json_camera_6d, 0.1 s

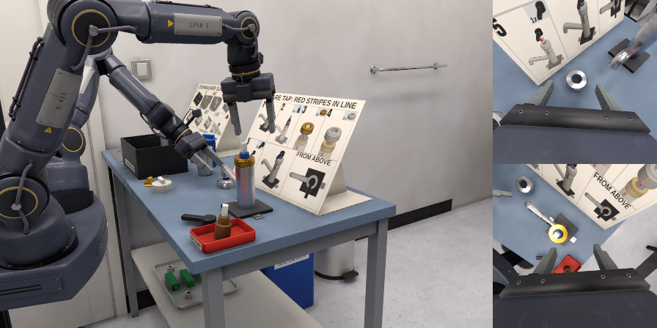R 19 -83 914, 16 90 40, 95 -4 -30, 72. L -98 6 1197, 73 68 -4, -29 26 -92, 82. Base. Camera 377, -4 -96 -26
{"right": {"position": [0.019, -0.083, 0.914], "rotation": [0.253, -0.431, 0.866, 0.954, -0.037, -0.297], "gripper": 0.072}, "left": {"position": [-0.098, 0.006, 1.197], "rotation": [0.618, -0.686, -0.383, -0.287, 0.257, -0.923], "gripper": 0.082}, "base": [0.000, 0.000, 0.000]}

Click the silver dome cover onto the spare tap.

{"right": {"position": [0.036, -0.079, 0.891], "rotation": [0.347, -0.521, 0.780, 0.906, -0.030, -0.423], "gripper": 0.072}, "left": {"position": [-0.099, 0.011, 1.198], "rotation": [0.617, -0.684, -0.388, -0.295, 0.256, -0.920], "gripper": 0.082}, "base": [0.000, 0.000, 0.000]}
